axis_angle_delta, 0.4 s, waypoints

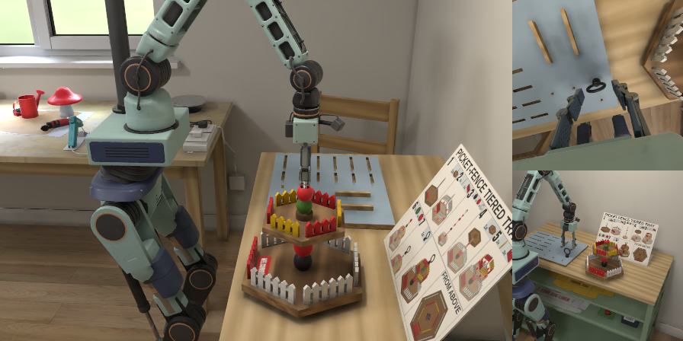R 455 -95 110, 1 0 -100, -3 -100 0, 65. Base. Camera 446 -1336 701, -9 91 -41, 100 9 -2

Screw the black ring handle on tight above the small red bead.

position: -0.5 0.5 -3.9; rotation: 0.70 0.11 0.71 0.7
base: 0.0 0.0 0.0
